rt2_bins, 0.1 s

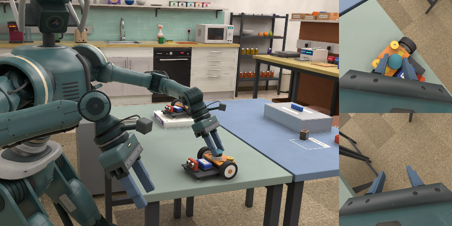R 459 -395 176, 50 2 -87, 2 -100 -1, 58. L 573 145 78, 50 -18 -85, -35 -94 0, 38. Base. Camera 640 -1035 535, -20 94 -27, 98 21 3

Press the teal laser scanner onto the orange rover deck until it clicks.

0 128 128 128 128 128 128 120 128 128 128 128 128 128 137 128 128 128
